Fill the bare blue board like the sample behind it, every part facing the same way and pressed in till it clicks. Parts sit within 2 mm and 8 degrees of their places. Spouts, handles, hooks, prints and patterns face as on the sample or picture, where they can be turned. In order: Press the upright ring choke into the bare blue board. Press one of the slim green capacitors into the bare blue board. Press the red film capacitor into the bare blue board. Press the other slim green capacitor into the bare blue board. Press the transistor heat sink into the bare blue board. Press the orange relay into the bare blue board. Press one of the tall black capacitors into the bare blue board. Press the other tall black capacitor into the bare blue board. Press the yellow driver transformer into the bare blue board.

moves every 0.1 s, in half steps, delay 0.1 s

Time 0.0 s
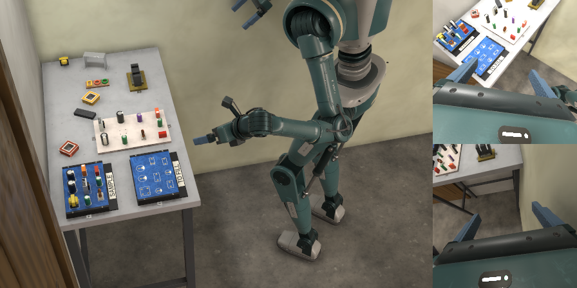C546 R524833725428566476469501595110e622837714 L498822563439566543572524566110e592820570

hold
B501501503
B503504510
B506508520
B509513530
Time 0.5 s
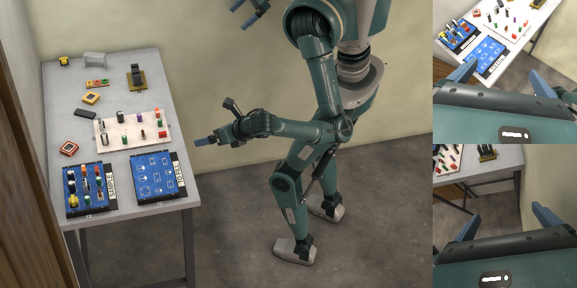C546 R521833723429566475467501595110e621837714 L499822561438566542570524567110e592820569

B511517540
B513520548
B515523555
B517526562
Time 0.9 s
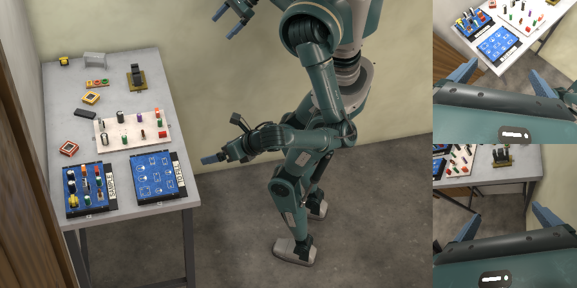C546 R502833704434566464453501588110e601837709 L505822540432566532559524577110e596820562

B519529568
B520531573
B520532576
B520533578
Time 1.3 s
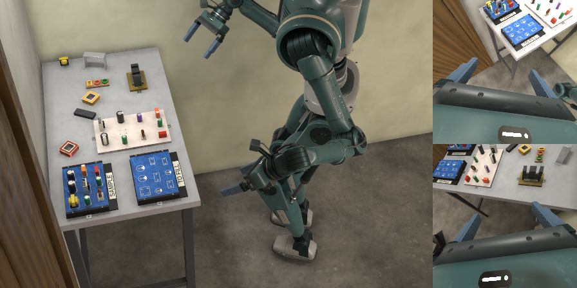C546 R480833671443566451435501576110e575837698 L518822511427566516541524588110e602820553

B520533579
B521533579
B520532577
B519531573
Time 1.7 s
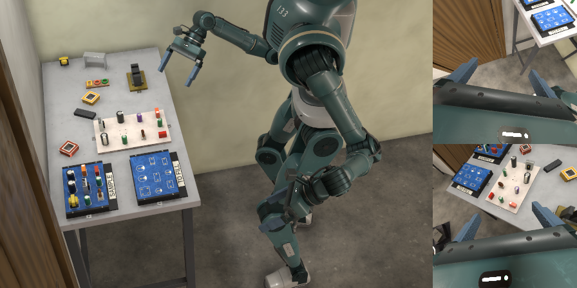C546 R466833635455566440420501560110e556837685 L538822488425566500521524595110e609820547

B518529568
B517526563
B516523557
B514520549
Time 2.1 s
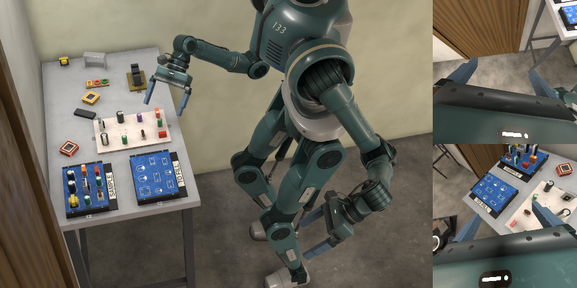C546 R460833599468566432410501543110e537837665 L561822469427566485501524597110e619820542

B511517540
B509513531
B506509522
B503505512
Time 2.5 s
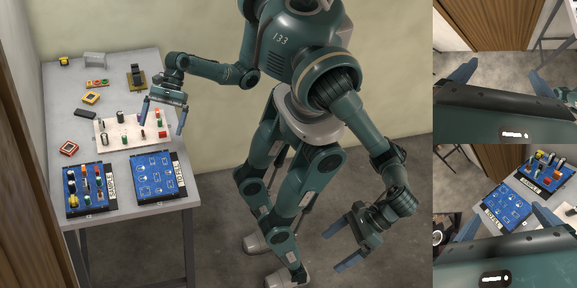C546 R460833577477566428405501532110e527837649 L576822460429566476489524597110e626820540

hold
hold
hold
hold
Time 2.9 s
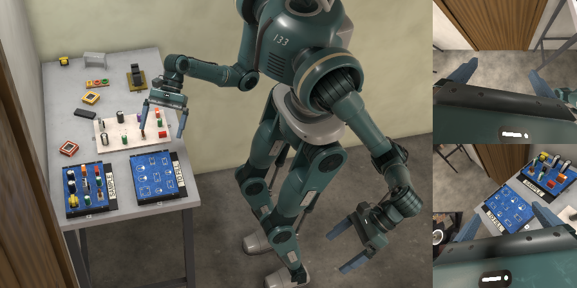C546 R460833576477566428405501531110e527837649 L577822460429566476489524596110e626820539

hold
hold
R497500500500500503500
R490498502502500507500
R482494505503500514500
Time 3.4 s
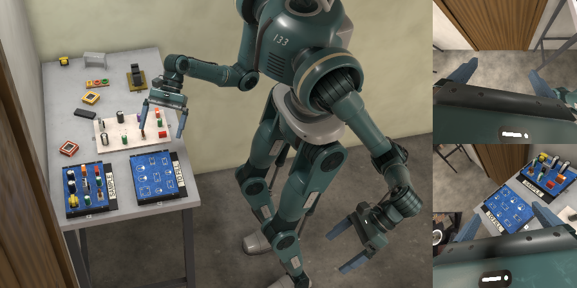C546 R459833576476566428405499531110e527837649 L576822460429566475489524596110e626820539

R471490508505502521500
R459484511507502528500
R450478513509502538500e476498526
R443470515512500546500e473496535
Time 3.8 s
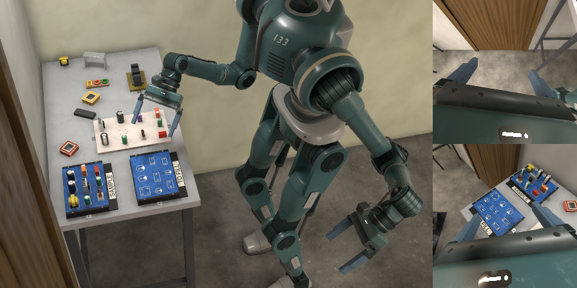C546 R452830578464563431407481531110e525836651 L577822460429566476489524596110e626820539

R438460519515500555500e472494534
R434448521517500562500e472494536
R434436521520498570500e468490541
R437422521524494577500e465486544
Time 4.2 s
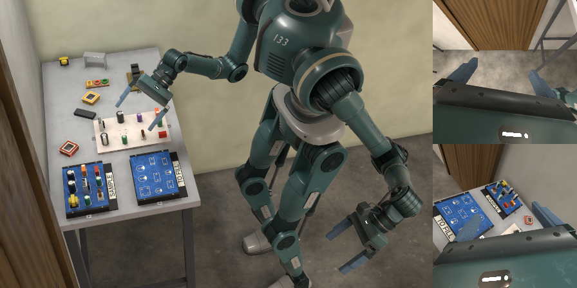C546 R438821582439549438425440526110e518835658 L577822460429566476489524596110e626820539

R447410519527492582500e462484547
R460400514532492589500e461480551
R476390508535490595500e460474555
R493400507542488593500e463468561
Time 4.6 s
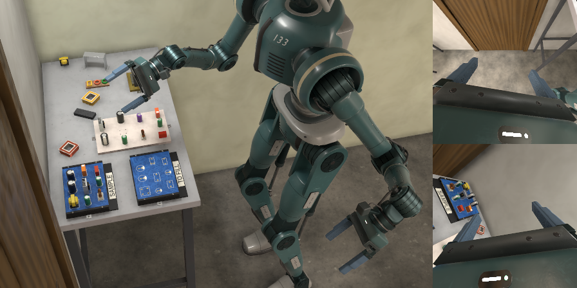C546 R427800585421515441478402504110e510831669 L576822460429566476489524596110e626820539

R503436514550488587500e470462573
R509466519557488580500
R516482521560488577500
R523490519561486578500
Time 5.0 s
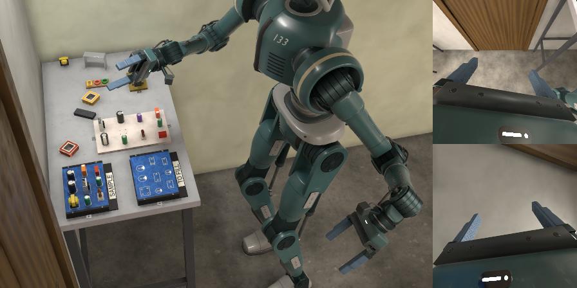C546 R428787589427489433543416467110e502823685 L576822460429566476489524596110e626820539

R537494510561482581500
R568472470546470583500
R606452429529454584500
R632460413523446584500
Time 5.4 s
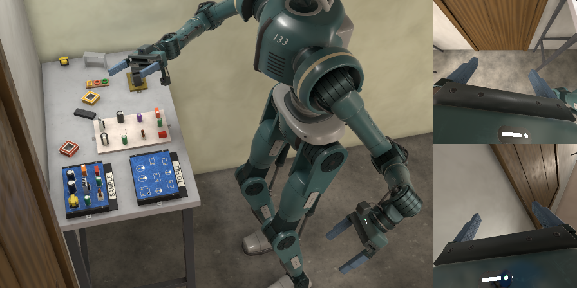C546 R444781583459476412591483462110e496810699 L577822460429566475489524596110e626820539

R644490421524444583500e464488477
R645522438530444580500e468490476
R635554454537446578500e467486477
R619580471540448578500e465482479
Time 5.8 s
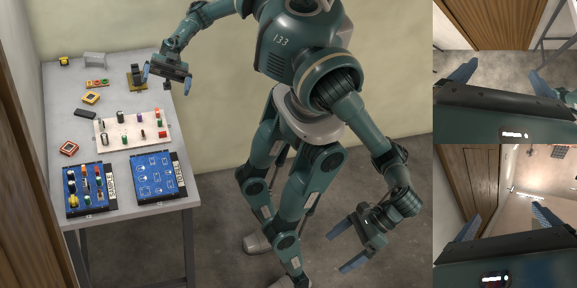C546 R475785570512489401589546505110e489806695 L577822460429566475489524596110e626820539

R594600489545450575500e465480479
R567612507548456572500e468478479
R539616523549462570500e469476480
R513614536551466566500e471476481
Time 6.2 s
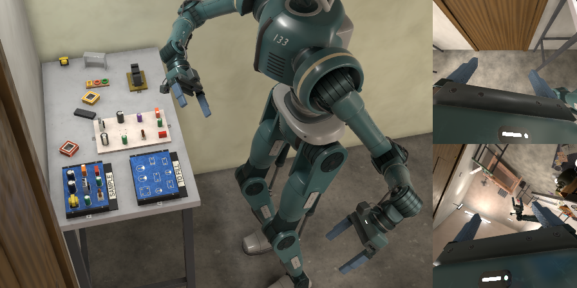C546 R490805570536531412549574546110e483803691 L576822460429566475489524596110e626820539

R488606546551472563500e472476483
R465594552550478560500e474476484
R448576556549482559500e477476484
R437560559547486555500e480476487
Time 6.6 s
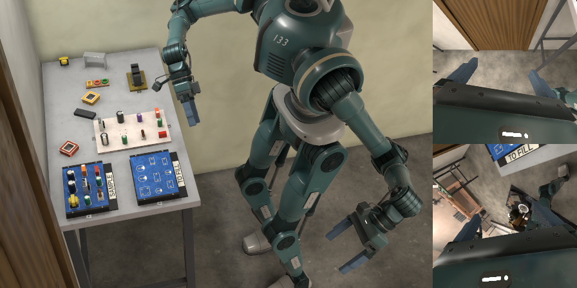C546 R486828580526576440502562579110e478798688 L576822460429566475489524596110e626820539

R432544559543492551500e483478489
R431530556539496547500
R436516552536498541500
R441506546531500534500
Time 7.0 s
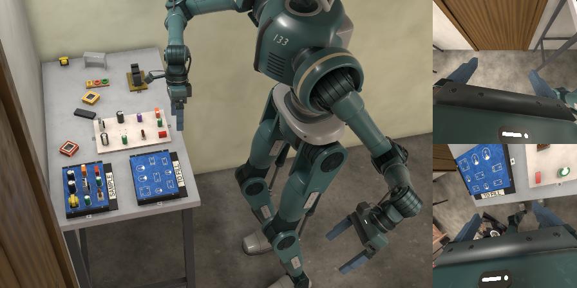C546 R471836593496595468479530593110e474793686 L577822460429566475489524596110e626820540

R446500540527500530500
R453494533522500526500
R464492527518502522500
R473494521513502518500
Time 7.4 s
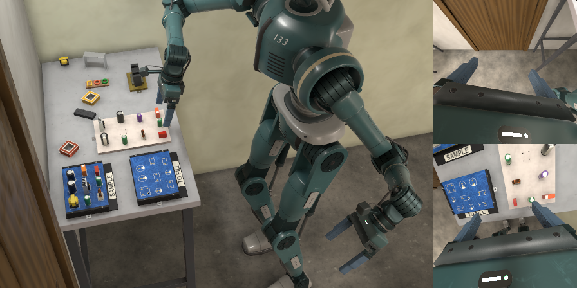C546 R459836602472595488475505597110e471789684 L576822460429566475489524596110e626820539

R482494513509502511500
R490496507
R497500503501500501500
R500500500
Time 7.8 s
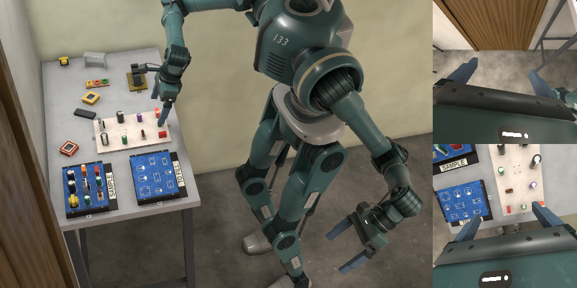C546 R456835604467594492476500597110e470788683 L576822460429566475489524596110e626820539

R501500499
hold
R497506500500500500460
R485526502500502500460
R472550504500502500460
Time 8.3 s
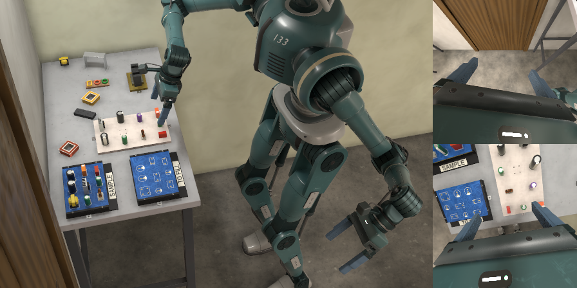C546 R455836604467594492476500597100e471789683 L577822460429566475489524596110e626820539

R459570506499504501460
R456578506499504501460
R463562504500502500464
R476540502
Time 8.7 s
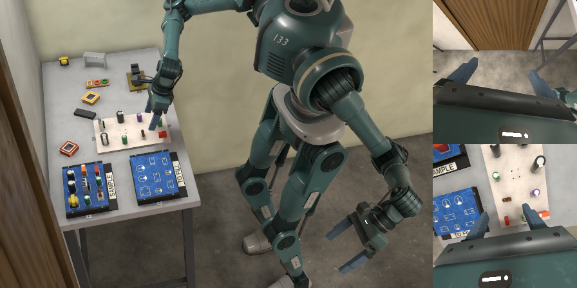C546 R447851605467594493478500598064e473793683 L576822460429566475489524596110e626820539

R490518502
R499504501
R500500500
hold
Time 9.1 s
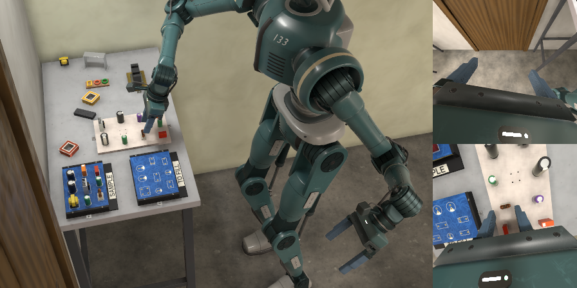C546 R445855605467594493478500598042e473794683 L577822460429566475489524596110e626820539

R499504499
R496516499
R493528499
R490536499500498500500
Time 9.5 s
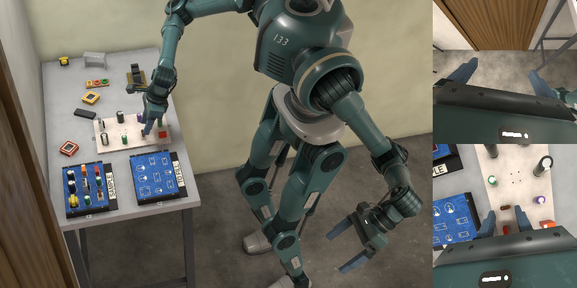C546 R444858605467594493478500598042e474795683 L577822460429566475489524596110e626820539

R490534496
R491524498
R494516500
R497508500
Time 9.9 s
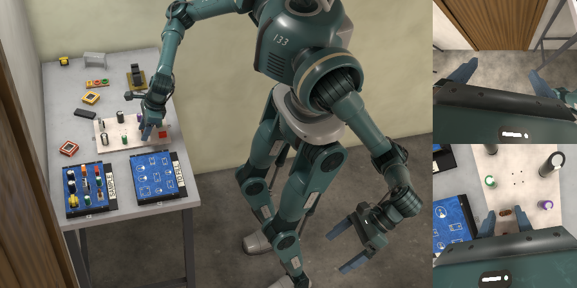C546 R442864605467594493478500597042e474797681 L576822460429566475489524596110e626820539

hold
hold
R500498500499500499460
R500500500499500499460
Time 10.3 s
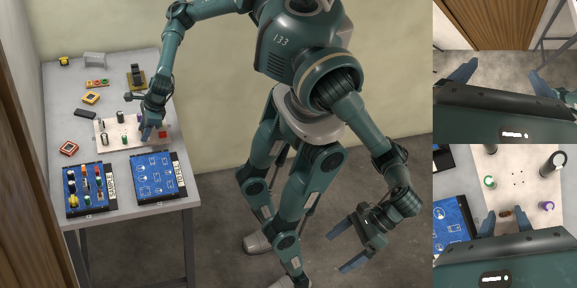C546 R442864605467594492478500597036e474797681 L577822460429566475489524596110e626820539

R500500500500500500464
hold
hold
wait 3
R501474499
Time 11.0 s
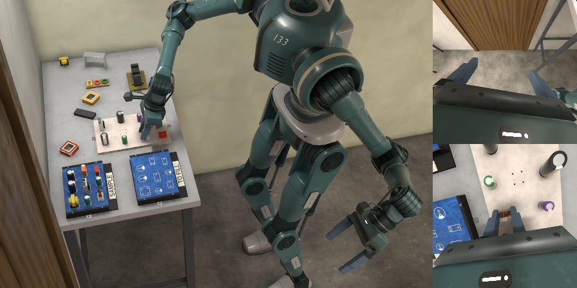C546 R442864605467594492478500597025e474797681 L576822460429566475489524596110e626820539

R504448493
R513432471
R528432447
R539450419500498500500
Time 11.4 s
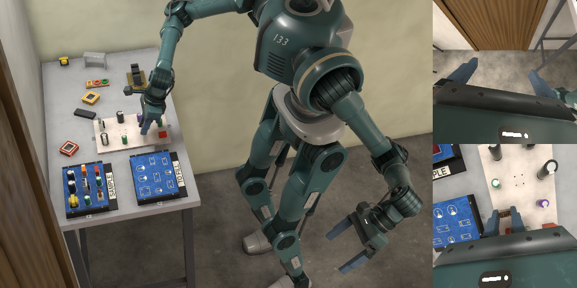C546 R443855602467594492478501597025e473795680 L577822460429566475489524596110e626820539

R548474400
R552490393500498500500
R552498393499496501500e497510394
R552502393499496501500
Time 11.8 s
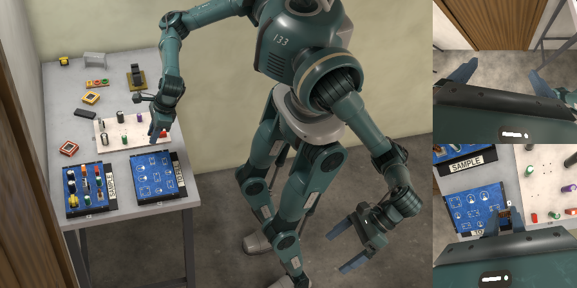C546 R453847581467594492476500597025e469797661 L576822460429566475489524596110e626820539

R551508395
R549520403500498500500
R542530419
R524520454499498499500
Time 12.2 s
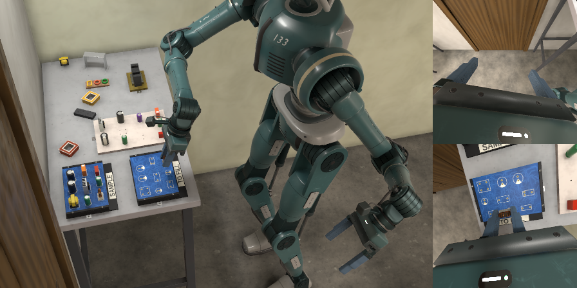C546 R466850556467594491474500597025e475800634 L577822460429566475489524596110e626820539

R508506486
R500500500
hold
hold
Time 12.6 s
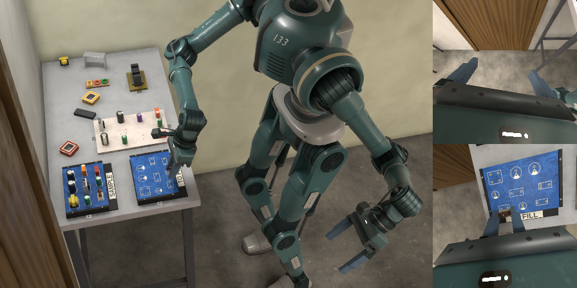C546 R468852553468594490473501596025e475800632 L576822460429566475489524596110e626820539

hold
R496510496499502501500
R493522490499504501500
R495526490500504500500
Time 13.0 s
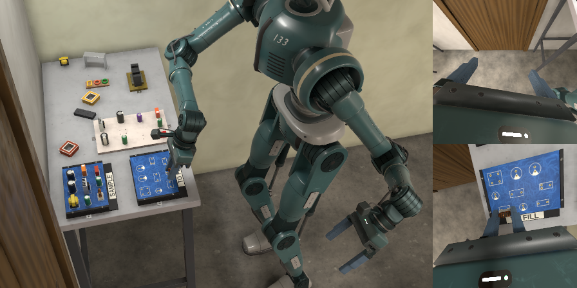C546 R467854552467594490474501597025e476800632 L577822460429566475489524596110e626820539

R497522494500504500500
R499512499
R500504500
hold
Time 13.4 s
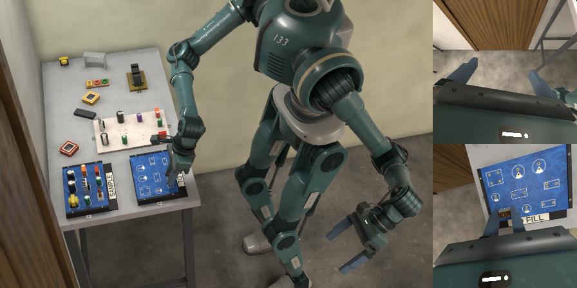C546 R467858551467594491477501597025e477802631 L576822460429566475489524596110e626820539

hold
R500504500
R500510500500502500500
R501512501
R501512501
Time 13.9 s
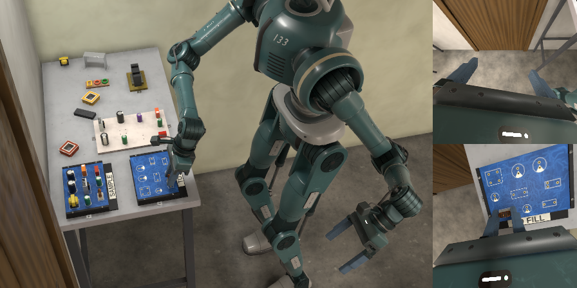C546 R467859551467594491477501597025e478802631 L576822460429566475489524596110e626820539

R500514500
R500516500
hold
R501510501
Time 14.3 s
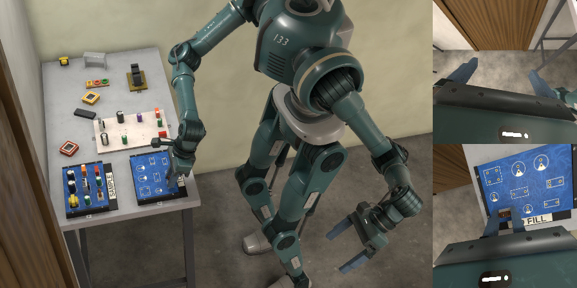C546 R467861551466594491478501597025e478803630 L577822460429566475489524596110e626820539

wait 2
R501518501
R501524501503500497500
R503530503
R504532501
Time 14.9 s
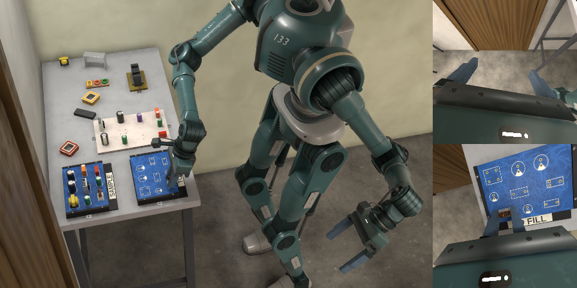C546 R467861551466594492478501597025e479803630 L577822460429566475489524596110e626820540

R503534503
hold
hold
R501516501500500497500
R500502500500500497510
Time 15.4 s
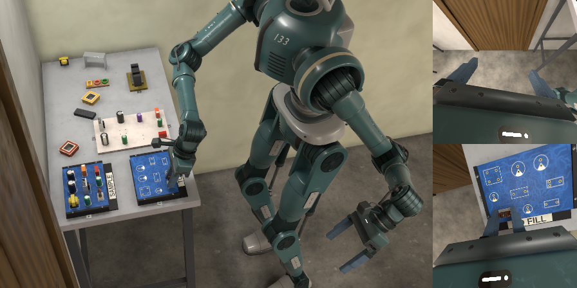C546 R467861551466594491478501597025e478803630 L577822460429566475489524596110e626820540

R501500499500500497508
R500496500
hold
hold
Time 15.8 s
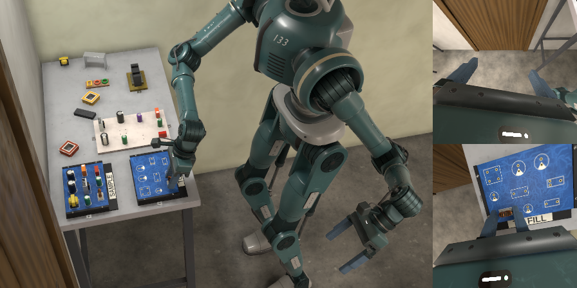C546 R467861551467594491478501597033e478803631 L577822460429566475489524596110e626820539

hold
hold
R500474500
R497444503500498500500
R489420515500488500500
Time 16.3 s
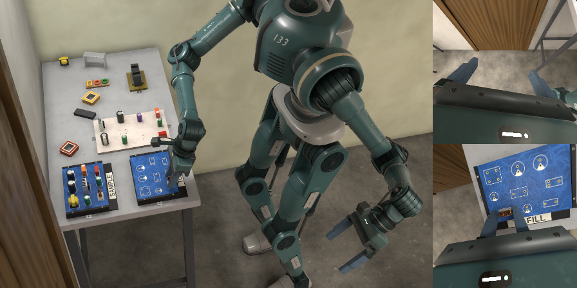C546 R467857551467594491477501597033e476801631 L576822460429566475489524596110e626820539

R476414529500476500500
R457438553501464501500
R443472570501454501500
R438500579500448500500
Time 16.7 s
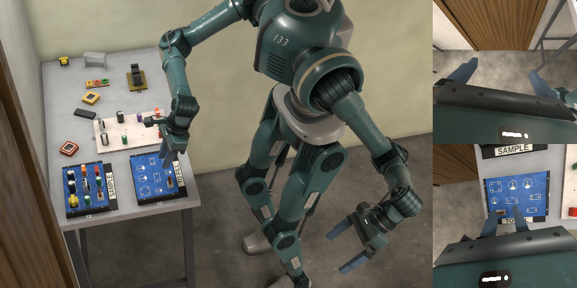C546 R460842560469594485457501590033e468794646 L577822460429566476489524597110e626820539

R438514579500444500500
R441520576500442500500
R442524574501442501500
R442526577501444501500
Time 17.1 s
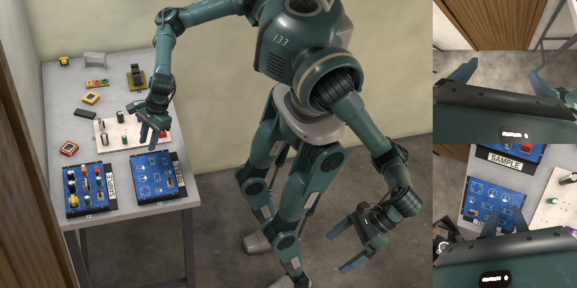C546 R448844575477594474427501568033e467791664 L576822460429566476489524596110e626820539

R441530579500446500500
R442532577500450500500
R445532571501458501500
R458532551501472501500
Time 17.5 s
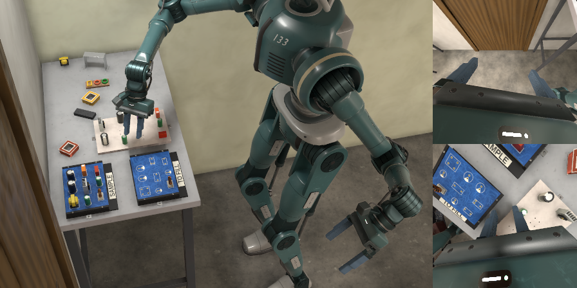C546 R433851594490594467405501531033e469787681 L576822460429566475489524596110e626820539

R473528529500484500500
R488516513500492500500
hold
hold
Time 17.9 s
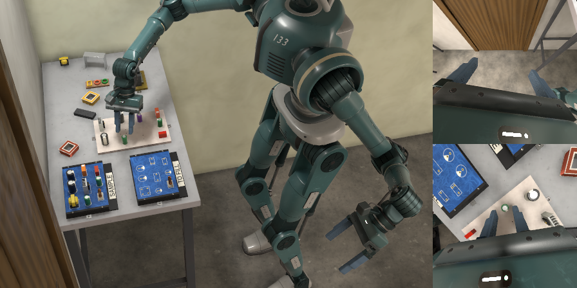C546 R428856600493594465402501520033e470788682 L576822460429566475489524596110e626820539

hold
R498512496
R498524493501502501500
R498528490
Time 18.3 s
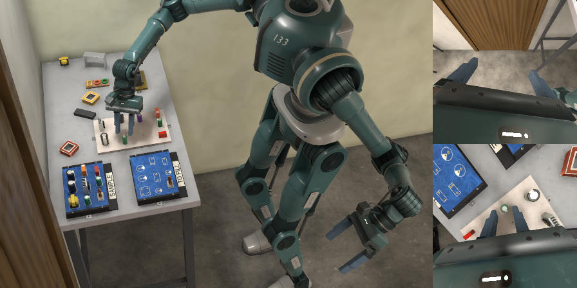C546 R428858599493594466402500521033e470789680 L576822460429566475489524596110e626820539

R498526490
R497522492
R500514494
R500506497
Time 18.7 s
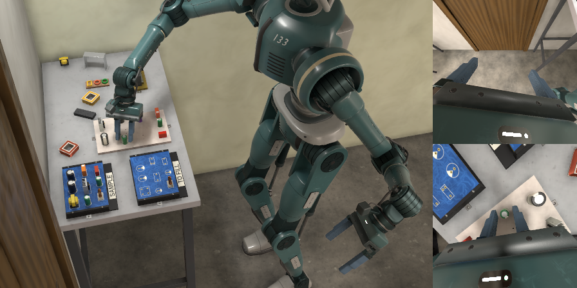C546 R428863597493594466402500521033e470791678 L576822460429566475489524596110e626820539

hold
hold
R500500500500500500467
hold
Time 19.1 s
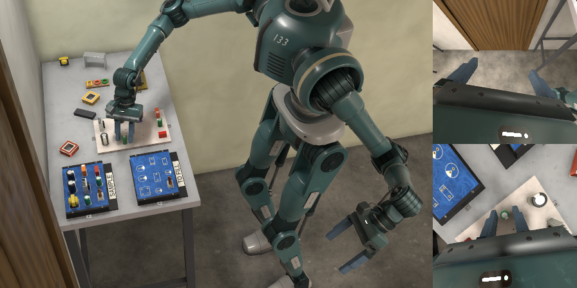C546 R428863597492594466402500521026e470792677 L576822460429566475489524596110e626820539

hold
hold
hold
hold
R503478497500504500500
